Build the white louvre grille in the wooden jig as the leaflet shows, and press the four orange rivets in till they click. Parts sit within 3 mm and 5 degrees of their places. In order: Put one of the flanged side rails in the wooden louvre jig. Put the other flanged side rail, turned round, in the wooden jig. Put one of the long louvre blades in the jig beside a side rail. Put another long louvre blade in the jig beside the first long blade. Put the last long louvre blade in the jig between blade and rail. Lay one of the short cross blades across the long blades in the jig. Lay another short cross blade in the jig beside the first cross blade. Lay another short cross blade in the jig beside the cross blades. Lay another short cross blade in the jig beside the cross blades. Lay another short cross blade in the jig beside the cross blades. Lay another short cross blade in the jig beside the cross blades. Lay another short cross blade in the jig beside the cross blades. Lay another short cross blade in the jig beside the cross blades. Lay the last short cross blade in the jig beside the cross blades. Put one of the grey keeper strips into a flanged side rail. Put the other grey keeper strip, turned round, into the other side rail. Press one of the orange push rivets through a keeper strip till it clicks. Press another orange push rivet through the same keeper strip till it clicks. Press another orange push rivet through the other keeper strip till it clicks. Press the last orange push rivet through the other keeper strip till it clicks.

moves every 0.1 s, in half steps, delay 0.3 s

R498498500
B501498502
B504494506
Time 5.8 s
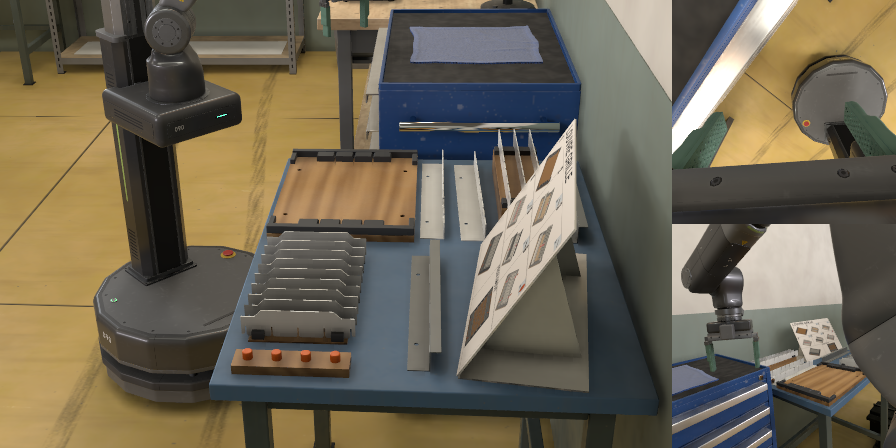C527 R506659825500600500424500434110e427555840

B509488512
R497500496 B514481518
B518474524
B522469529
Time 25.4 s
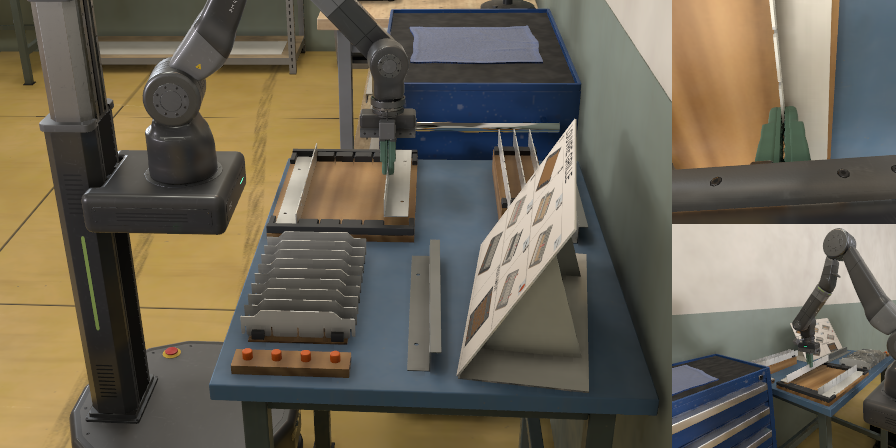C527 R526700697500600496600500492002e474566715

R499506504502498498500
R498512500504498499500
R498518498504500499500
R500516498504498499500
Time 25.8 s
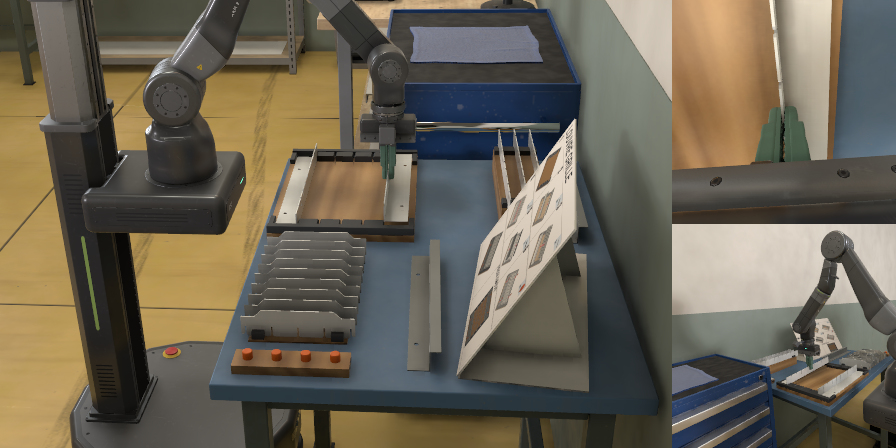C527 R526702698500600496600499492002e476567715

R500508498
hold
hold
R498500500500500500522
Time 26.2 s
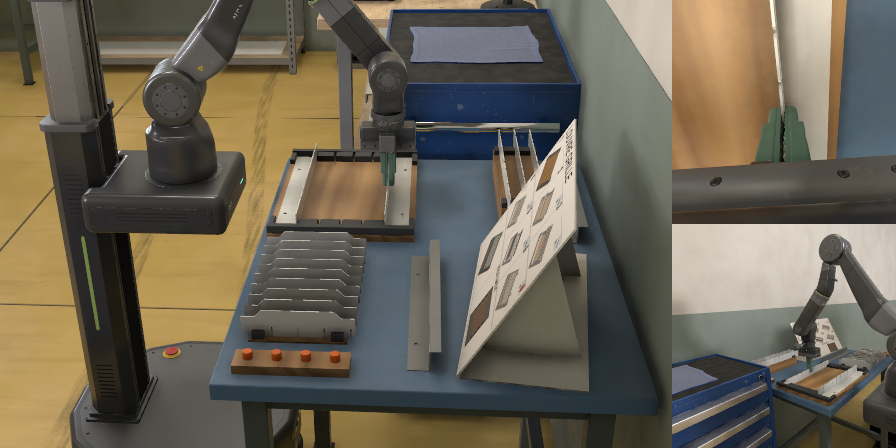C527 R527706697501600500600499492002e479569714

hold
hold
hold
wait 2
R498496500
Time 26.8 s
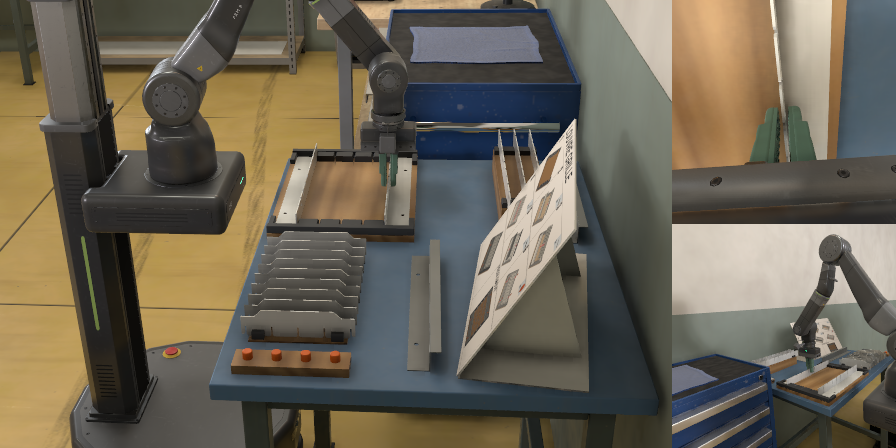C527 R527706697500600500600500492019e479569714

R498480500
R502460500
R518444497
R540438496500500500496
R576444492
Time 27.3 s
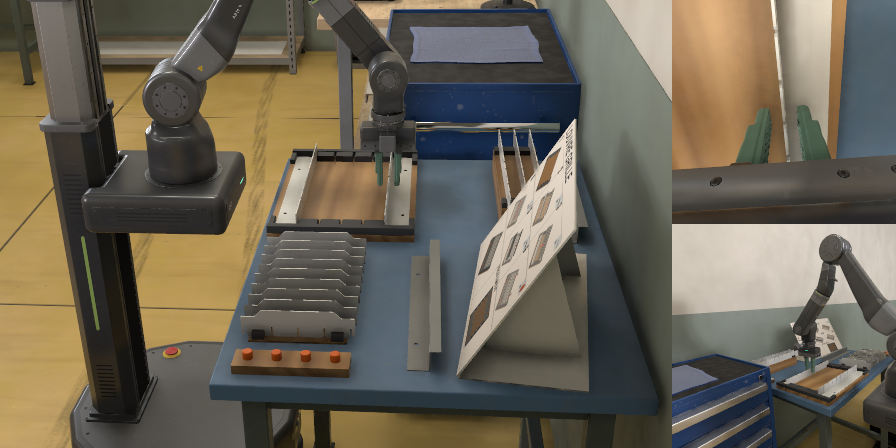C527 R527705697500600500600500492024e478568714

R608454490
R625464487
R629468486
R627472487
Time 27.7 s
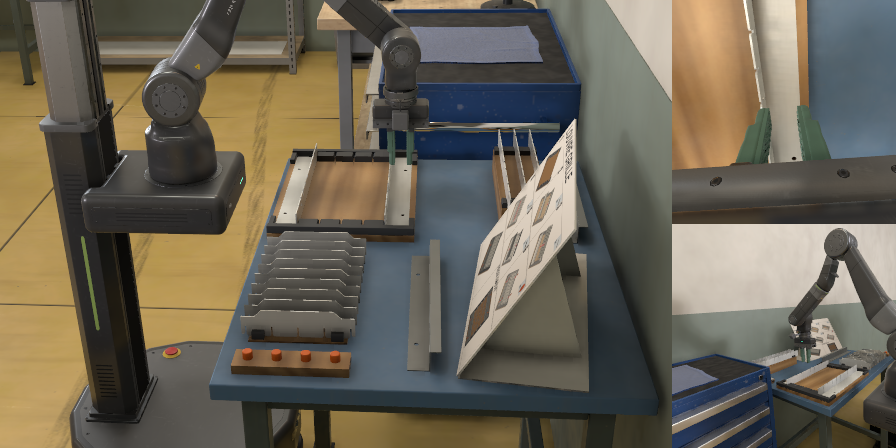C527 R536692697501600500600499492024e475566713

R626478489500502500500
R616490488
R598502491
R560516495
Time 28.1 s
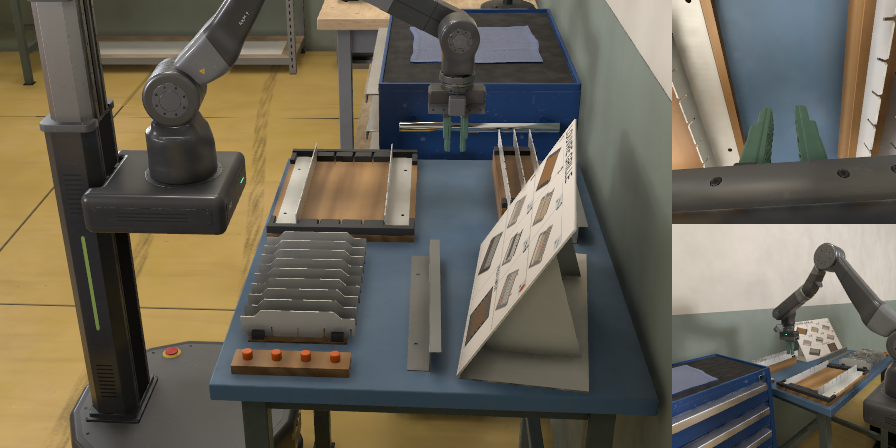C527 R563685694500600500600500492020e488576712

R526524498
R506518499
hold
hold
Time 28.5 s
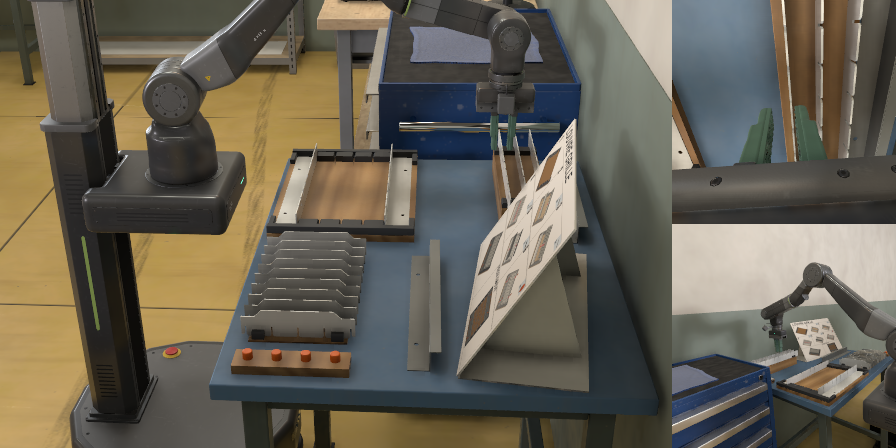C527 R584686692499600500600501491020e501590711

hold
hold
hold
hold
R498496500
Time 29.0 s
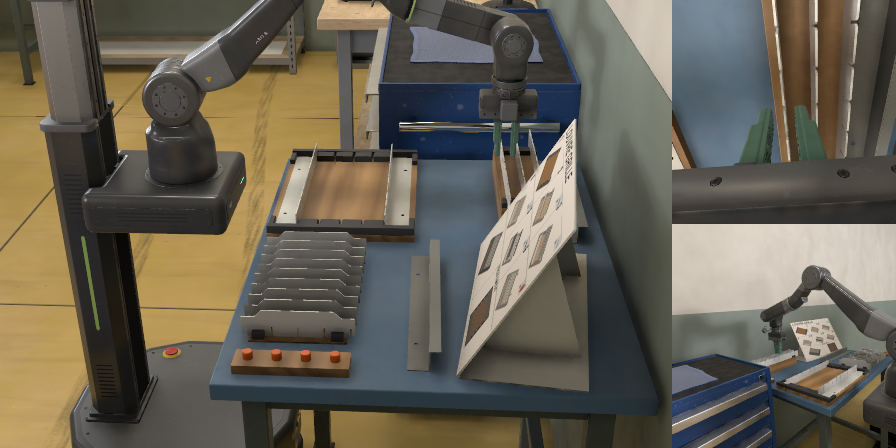C527 R585688692500600500600500491020e503591711

hold
R498498500
hold
R498500500
R498506500
R498514500
R498528498
R498536498
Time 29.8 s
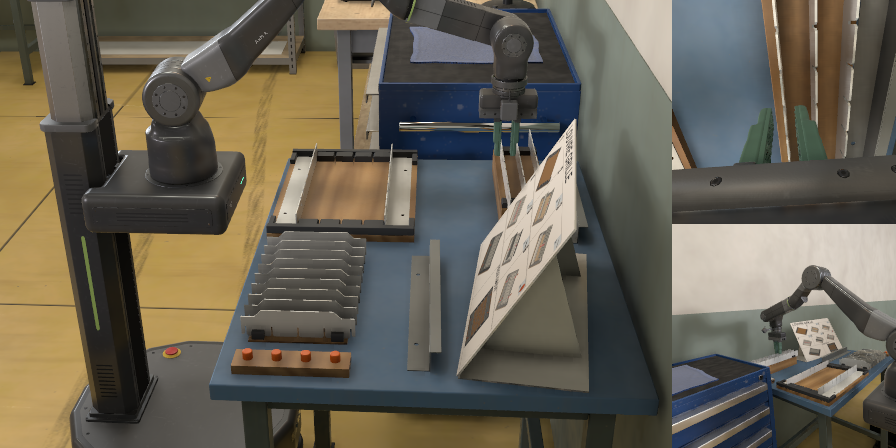C527 R585688692500600500600500491020e502591711

R498530500
R498520500500500500480
hold
R498502500
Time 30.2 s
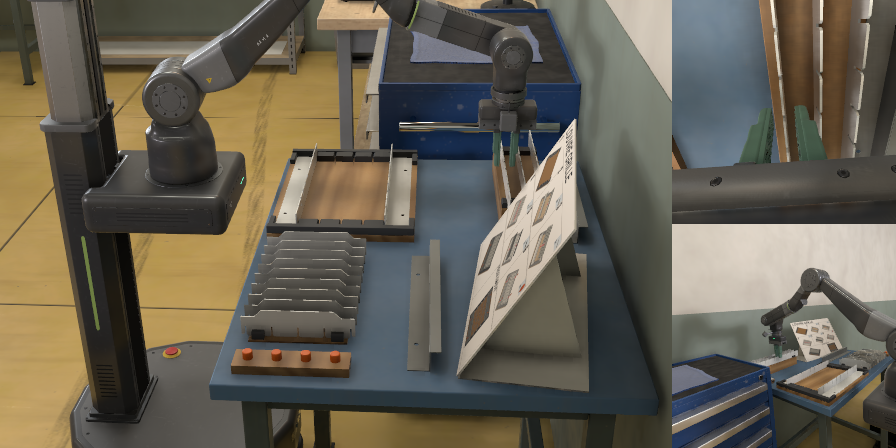C527 R585695692500600500600500491020e504593711

hold
hold
hold
R498496500
